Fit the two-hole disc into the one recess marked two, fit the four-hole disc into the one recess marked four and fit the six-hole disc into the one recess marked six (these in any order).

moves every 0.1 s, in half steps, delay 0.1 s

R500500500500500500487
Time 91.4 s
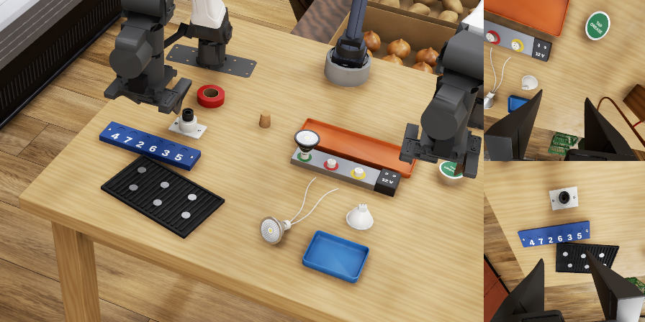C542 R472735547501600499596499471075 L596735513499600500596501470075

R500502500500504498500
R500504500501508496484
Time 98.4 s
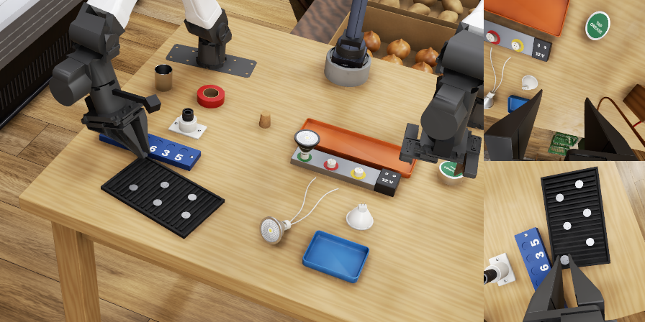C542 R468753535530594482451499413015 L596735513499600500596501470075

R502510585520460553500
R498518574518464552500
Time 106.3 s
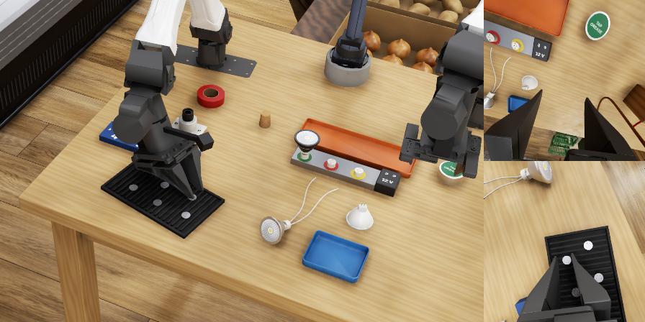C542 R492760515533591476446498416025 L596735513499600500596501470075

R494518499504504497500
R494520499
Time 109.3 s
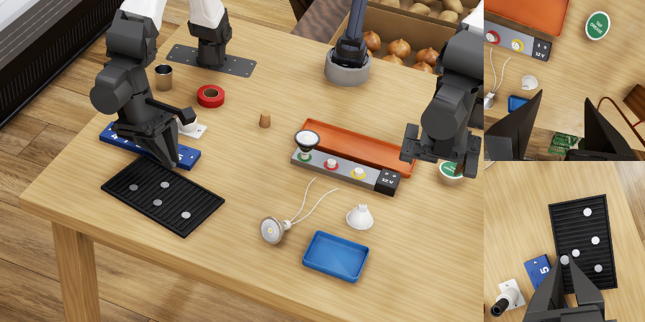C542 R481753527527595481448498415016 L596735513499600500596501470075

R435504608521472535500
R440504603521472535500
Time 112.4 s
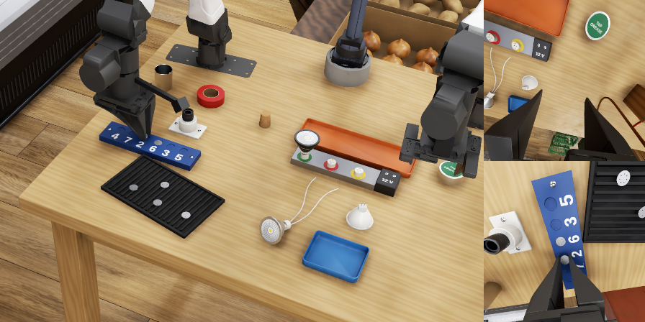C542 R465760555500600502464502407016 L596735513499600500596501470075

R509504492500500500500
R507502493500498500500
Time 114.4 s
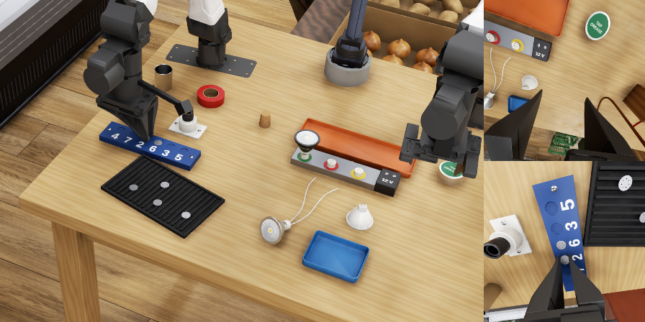C542 R467760554499600504465503406024 L596735513499600500596501470075

hold
hold
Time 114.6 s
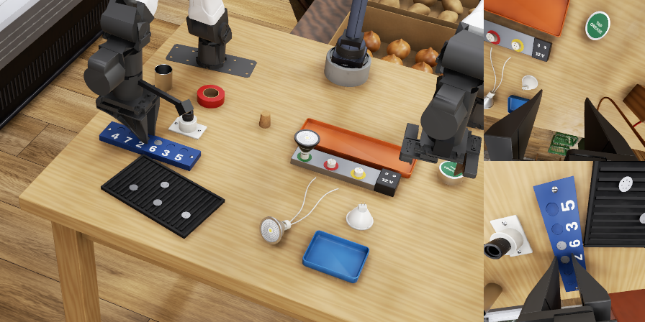C542 R467760554499600503465503406026 L596735513499600500596501470075

hold
R502488500
R504476497498500498500
R512464479499502496500
R526460456499504494500
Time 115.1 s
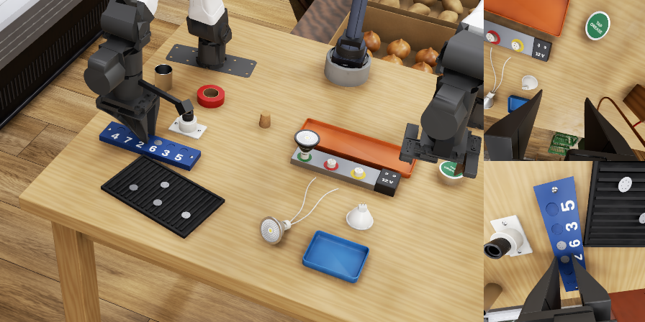C542 R467760554499600503465502406026 L596735513499600500596501470075

R544470429498508488500
R556486408494512481500
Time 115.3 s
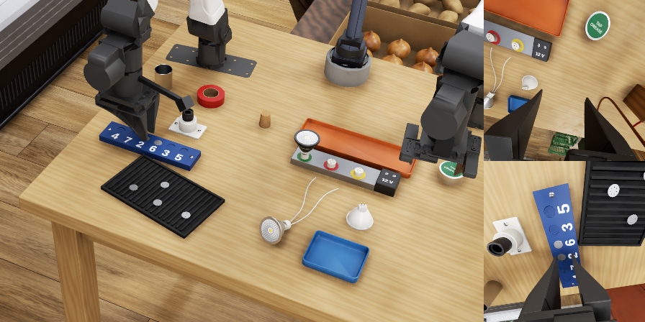C542 R467756551499600501466501406026 L596735513499600500596501470075

R562496389489518474500
R565498372484522468500
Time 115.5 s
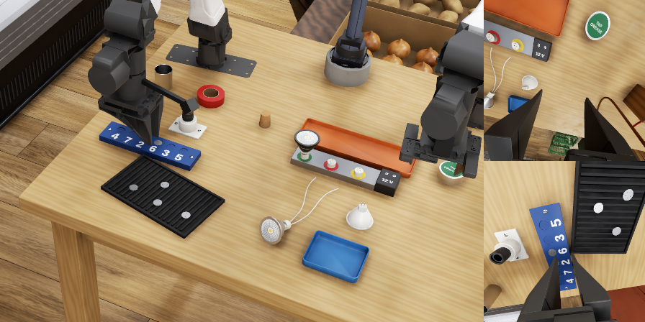C542 R470755544501600500465500406026 L596735513499600500596501470075

R568498363481524465500
R567496361479524463500
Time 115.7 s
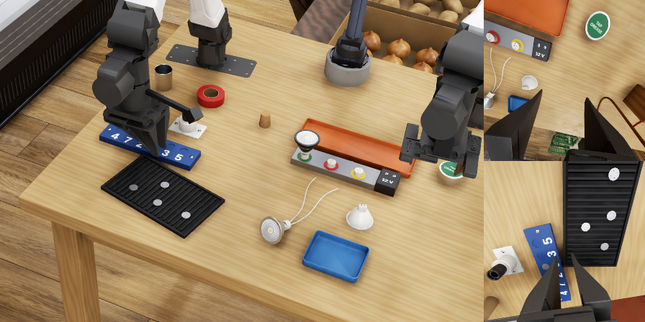C542 R475755536506600497463500407026 L596735513499600500596501470075

R568494365478524461500
R565494372478524461500
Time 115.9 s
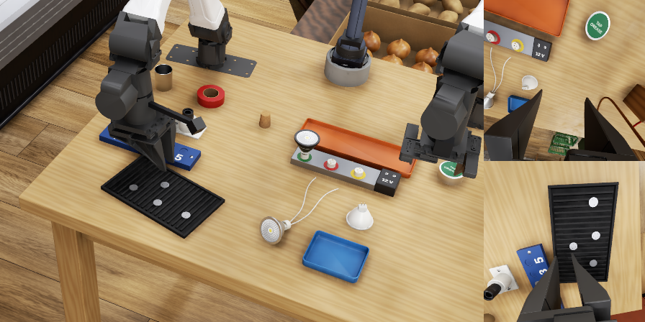C542 R478755528512599493460499409026 L596735513499600500596501470075

R559498383481522463500
R554502396482520467500
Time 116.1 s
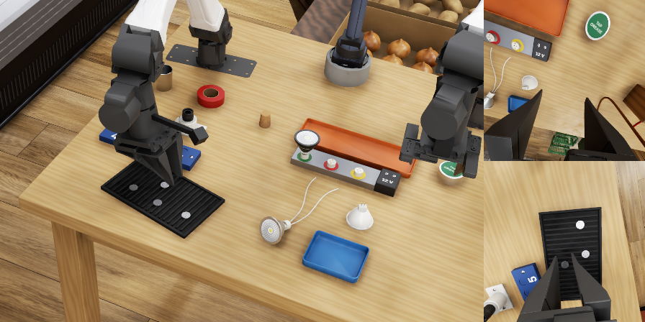C542 R483755517521597487454497411026 L596735513499600500596501470075

R540510419485516472500
R528516442
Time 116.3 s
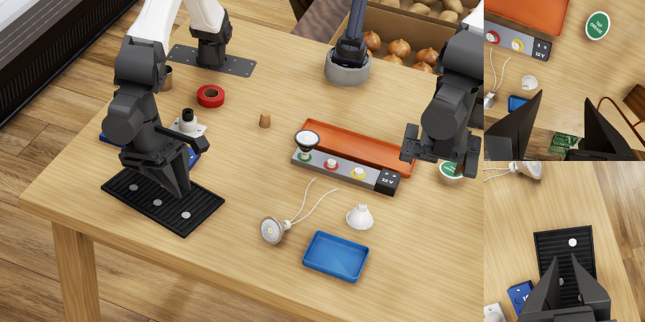C542 R486755511526595483452497413026 L596735513499600500596501470075

R511516463
R500514478
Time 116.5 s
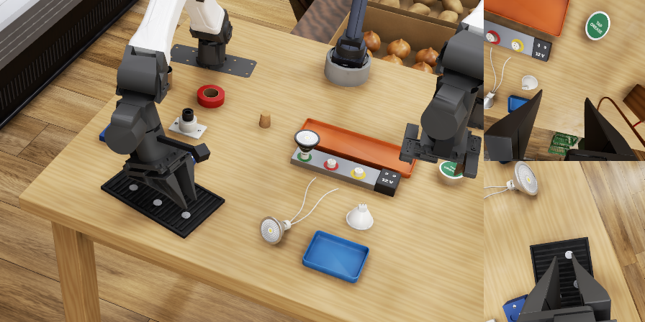C542 R490757505532592479448498415026 L596735513499600500596501470075

R495508487
R497504493495502497500
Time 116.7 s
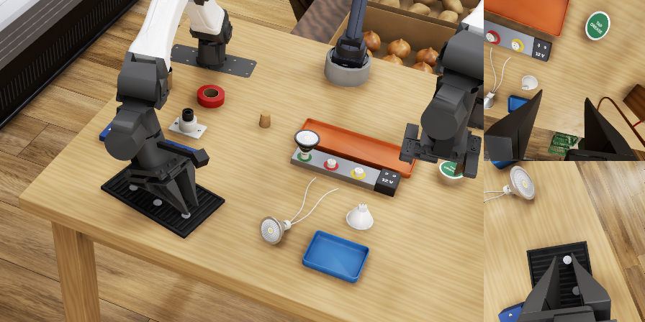C542 R490758503533592477447498415026 L596735513499600500596501470075

R499500494
hold
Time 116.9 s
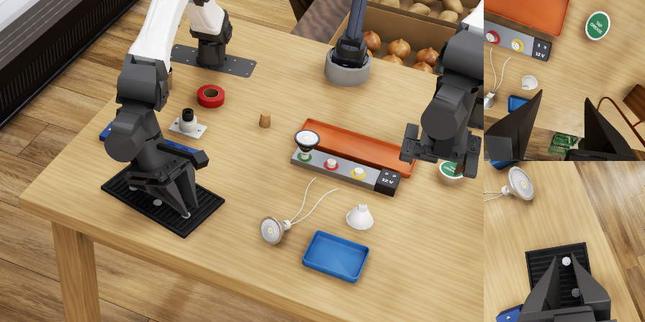C542 R490759503533591476447498415026 L596735513499600500596501470075

hold
hold
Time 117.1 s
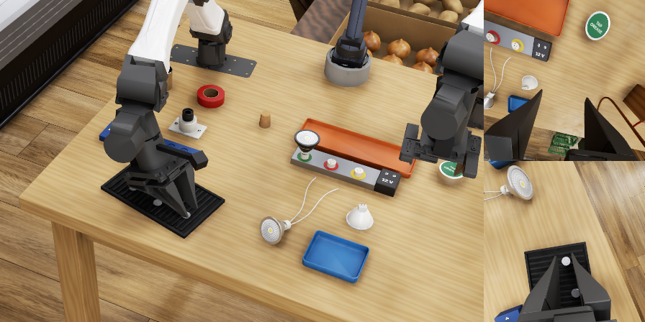C542 R489759503533591476447498416026 L596735513499600500596501470075

R501498496500502498500
R500500498
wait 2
R498504502502502498500
R499510504504502497500
R497514507506504497500
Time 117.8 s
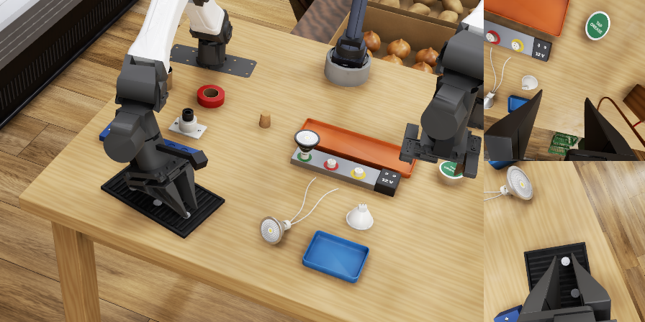C542 R489759503533591476446497416026 L596735513499600500596501470075

R497518507
R497520507507504497500
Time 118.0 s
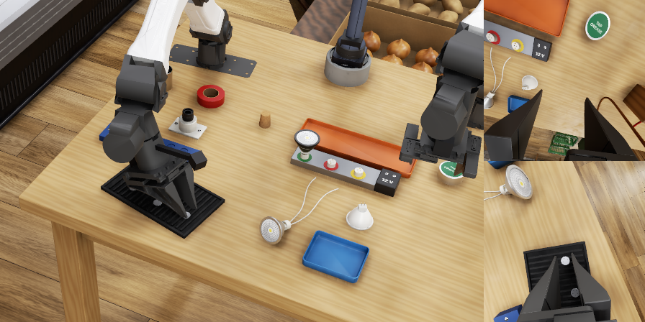C542 R489760503533591476446498416026 L596735513499600500596501470075

R497520507
R497516505
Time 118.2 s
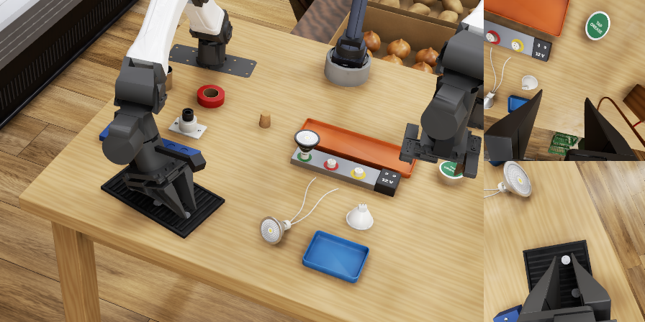C542 R489761503534591477446499416026 L596735513499600500596501470075

R499512504504502497500
hold
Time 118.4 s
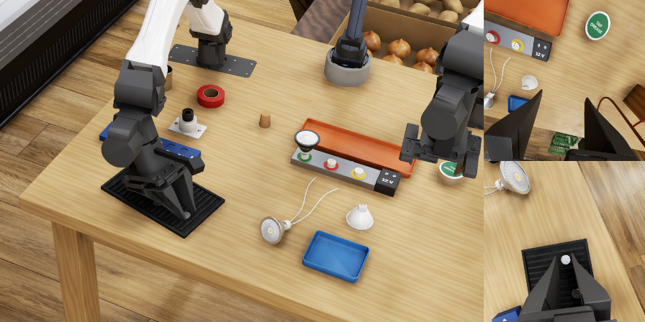C542 R489762504534591478446500416026 L596735513499600500596501470075

R498508502
hold
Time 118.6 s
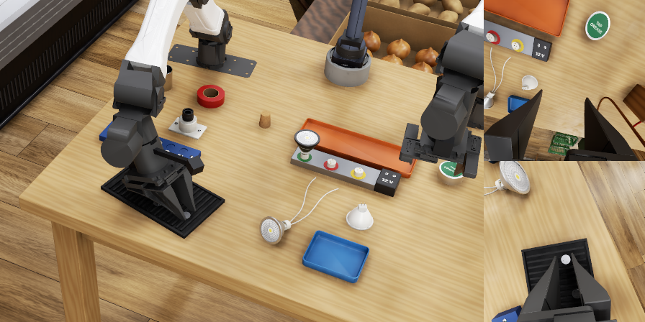C542 R489762504534591478445500416026 L596735513499600500596501470075

R498508502
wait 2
R498508502502502500497
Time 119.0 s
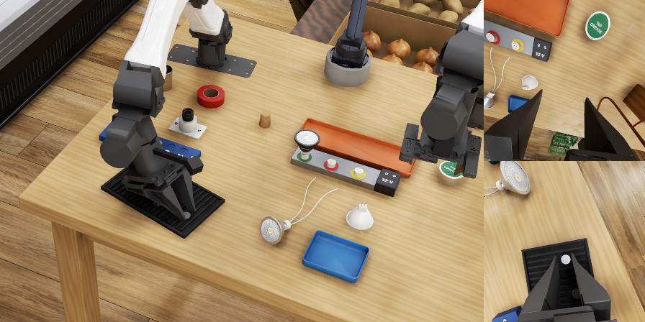C542 R489762504535591478445501416026 L596735513499600500596501470075

hold
hold
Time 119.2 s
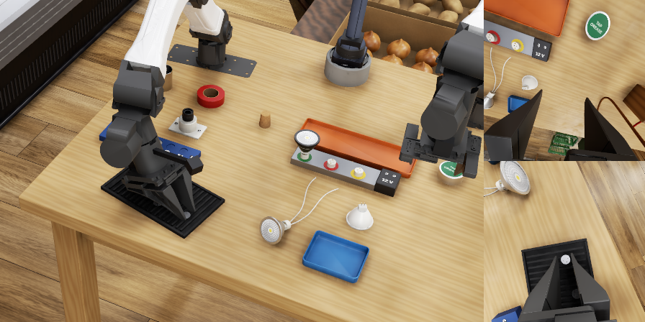C542 R489762504535591478445501416024 L596735513499600500596501470075

R499508504504502501497
hold
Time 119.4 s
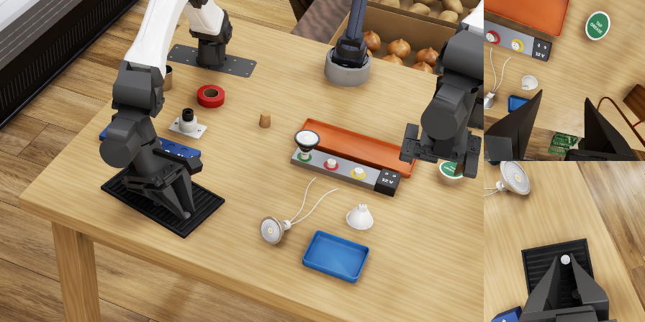C542 R489762504535591478445501416023 L596735513499600500596501470075

R499508504504502501497
R497508505
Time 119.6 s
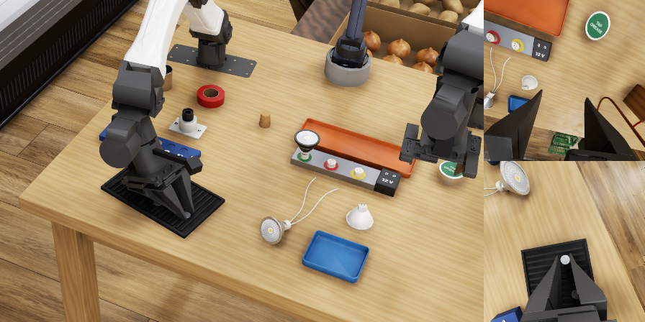C542 R489762503535591478445501416017 L596735513499600500596501470075

R497508505504502501497
hold
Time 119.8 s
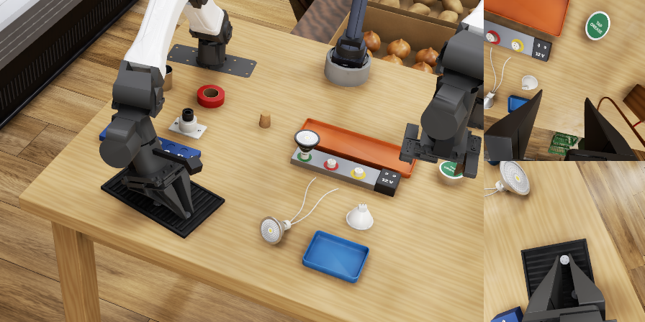C542 R489762503535591477445501416016 L596735513499600500596501470075

hold
R497500505
R498488502502502502500
R495470507
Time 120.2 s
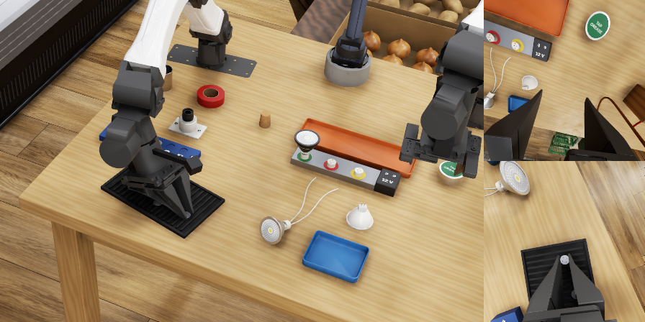C542 R489762503535591477445501416016 L596735513499600500596501470075

R489452516501500504500
R476444535503498506500
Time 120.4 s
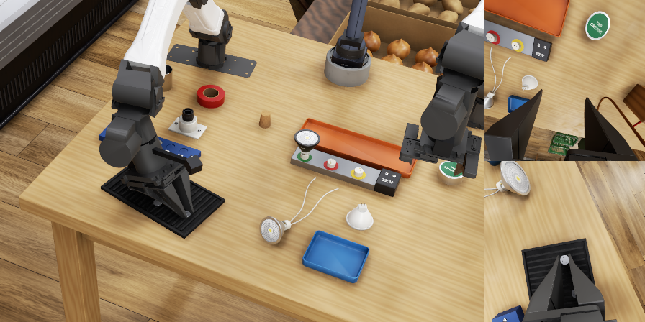C542 R489761504535591478445501416016 L596735513499600500596501470075

R459456565505498507500
R444476592510496512500
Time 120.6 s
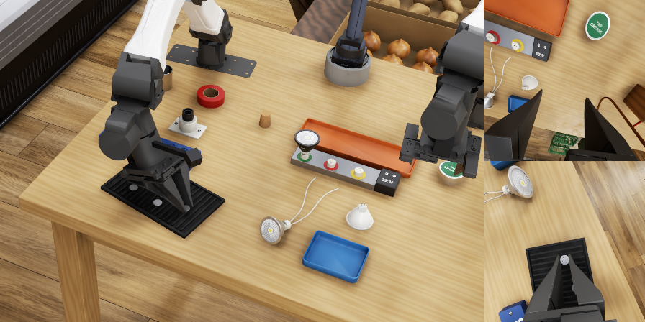C542 R488757504534591477445500417016 L596735513499600500596501470075

R434494614515494517500
R430502623517490523500
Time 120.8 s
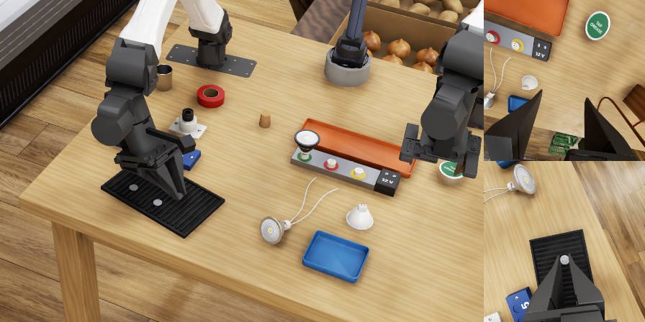C542 R484754509533592477444500417016 L596735513499600500596501470075

R422502629517488527500
R419502631518488529500
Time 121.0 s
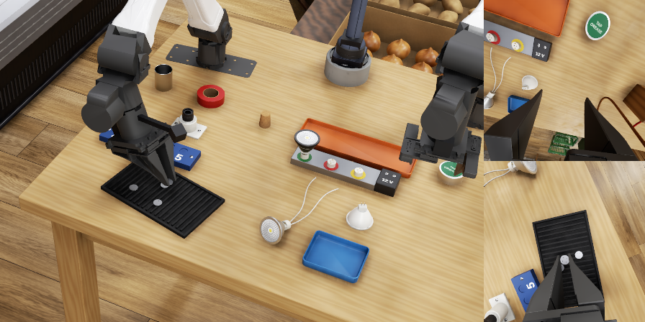C542 R479753518530594481444501417016 L596735513499600500596501470075

R419502633518486529500
R421502631518486529500
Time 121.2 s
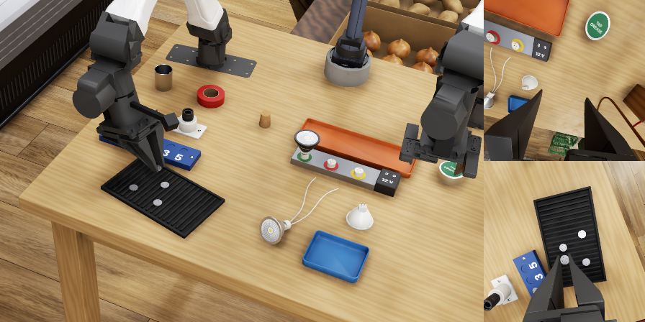C542 R473753527524596485445500417016 L596735513499600500596501470075

R424502628518486529500
R426504618518486529500
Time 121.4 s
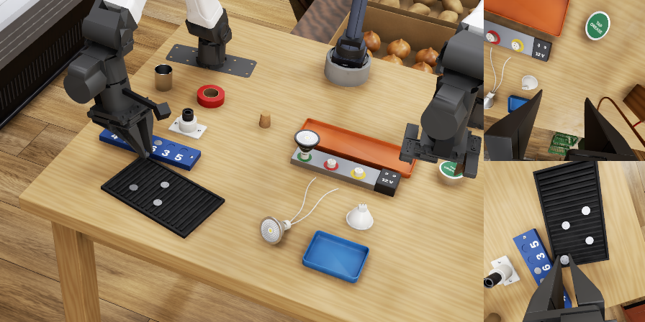C542 R467753536518598488446500416016 L596735513499600500596501470075

R429504607516486530500
R434506594515486528500
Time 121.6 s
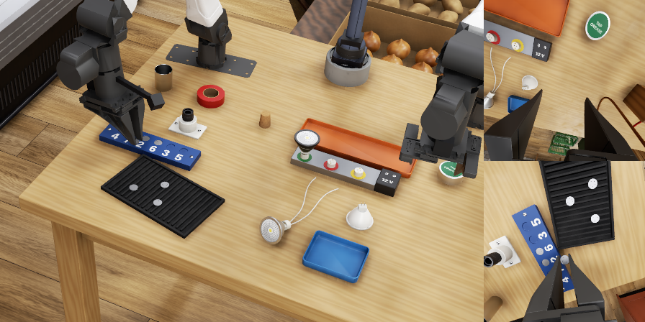C542 R463753543514599491446500416016 L596735513499600500596501470075

R442508582513488524500
R455516563510490521500
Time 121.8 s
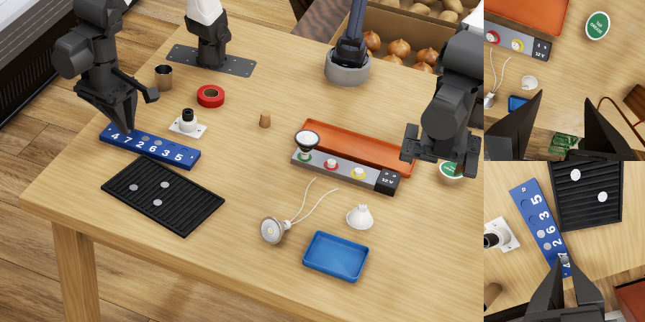C542 R457753552506600496448500414016 L596735513499600500596501470075

R470528544
R482532524504494509500
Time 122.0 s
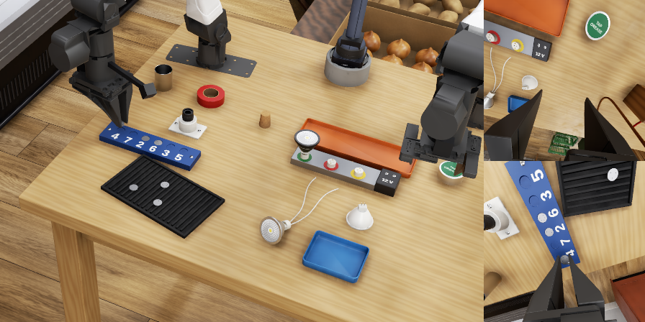C542 R454754556503600499449500414016 L596735513499600500596501470075

R491526506
R495516495
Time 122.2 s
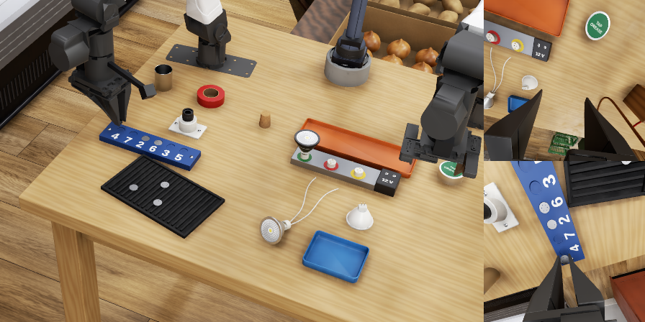C542 R452757561500600502450502413016 L596735513499600500596501470075

R497510493
hold
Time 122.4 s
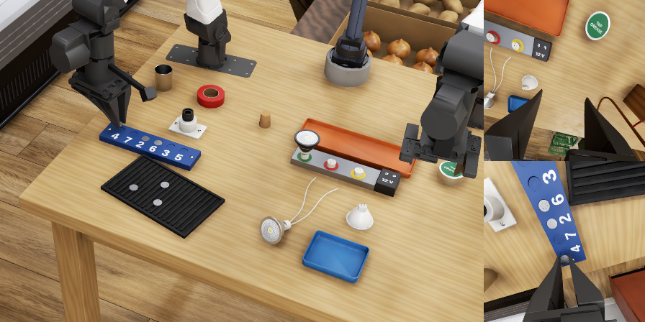C542 R452758561500600502451501413016 L596735513499600500596501470075

hold
hold
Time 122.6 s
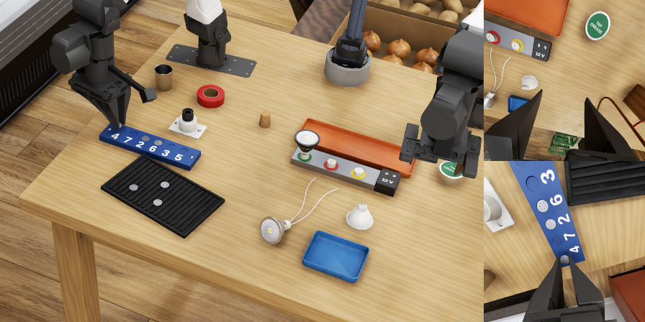C542 R452758560499600501451500413016 L596735513499600500596501470075

hold
R500504500
hold
R502504502
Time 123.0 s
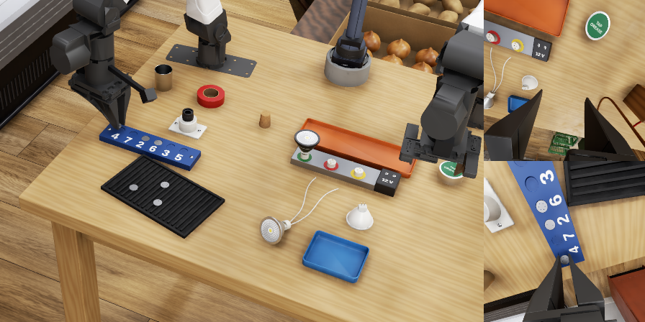C542 R452758560499600501451500413016 L596735513499600500596501470075

R500504502500500500500
hold
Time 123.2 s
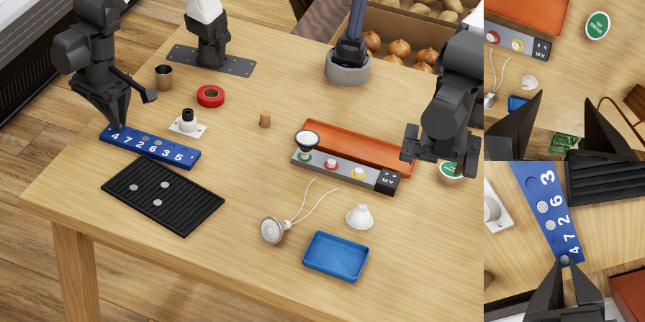C542 R452758560499600501452500413016 L596735513499600500596501470075

R498500500500500500500
R498500498
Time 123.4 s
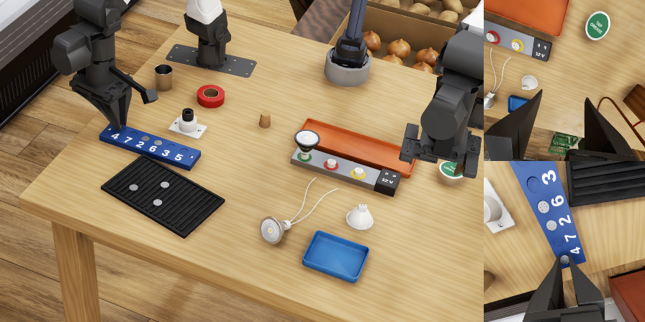C542 R452759560499600501451500413016 L596735513499600500596501470075

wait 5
R500502498500502500500
R501502496
R501504496502504500500
R501506496502506500500
R499506496
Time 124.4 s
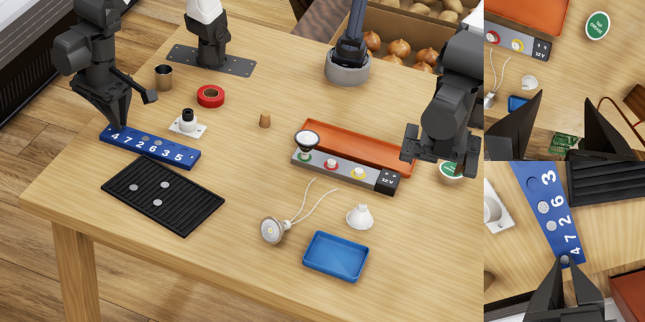C542 R453759560499600501451501413016 L596735513499600500596501470075

R498504498502506500500
R498504498
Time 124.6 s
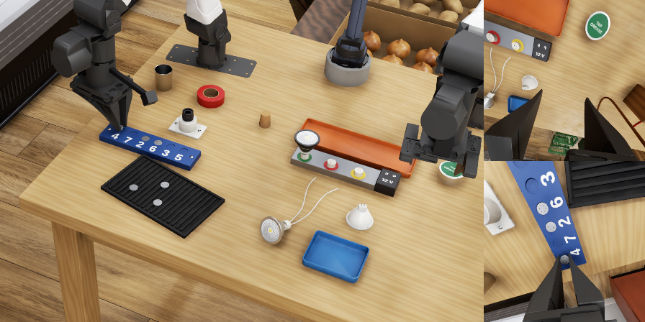C542 R453759560499600502450501413016 L596735513499600500596501470075

hold
hold
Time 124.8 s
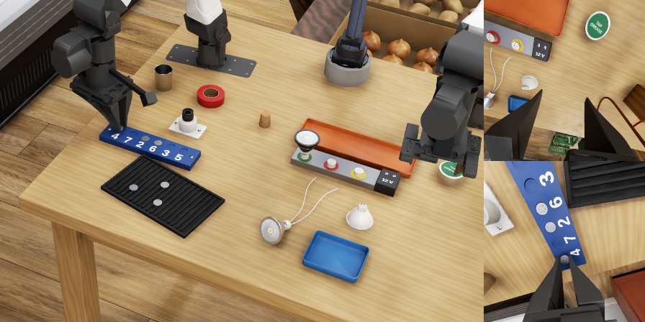C542 R453760560500600502450501413016 L596735513499600500596501470075

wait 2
R502504500502500500500
R506506499
R508506499502496500500
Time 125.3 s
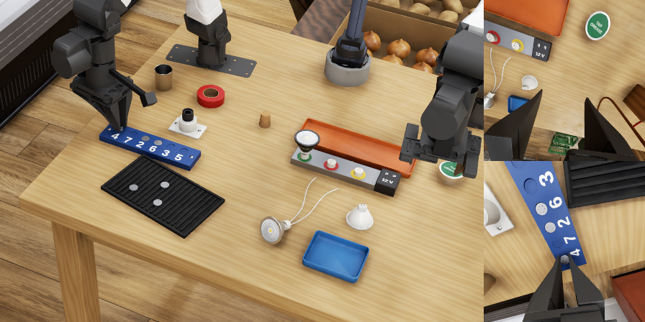C542 R453760560500600502450502414016 L596735513499600500596501470075

R508506499502496500500
R506504499502496500500
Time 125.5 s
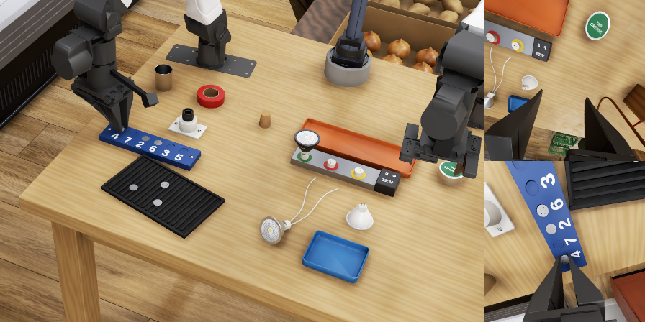C542 R454760560500600502451502413016 L596735513499600500596501470075

R504504499
hold
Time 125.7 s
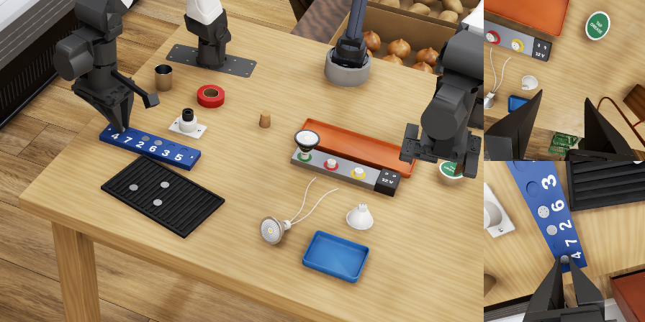C542 R454760559500600503451502413016 L596735513499600500596501470075

hold
hold
